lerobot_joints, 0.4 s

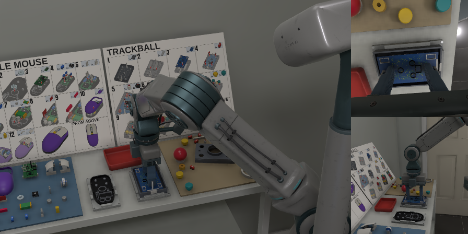R joints -51 44 -51 103 41 54 91, 553 129 855, 0 0 -100, -94 33 0, 52. Torso joints 452. Camera -544 784 1857, 70 -47 -54, -57 -82 -2
{"j1.pos": -50.8, "j2.pos": 43.8, "j3.pos": -50.8, "j4.pos": 102.7, "j5.pos": 41.4, "j6.pos": 54.2, "j7.pos": 91.3, "grip.pos": 48, "t1.pos": 451.8}

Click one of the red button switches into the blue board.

{"j1.pos": -51.4, "j2.pos": 42.4, "j3.pos": -51.9, "j4.pos": 102.1, "j5.pos": 39.8, "j6.pos": 55.9, "j7.pos": 91.8, "grip.pos": 52, "t1.pos": 451.8}
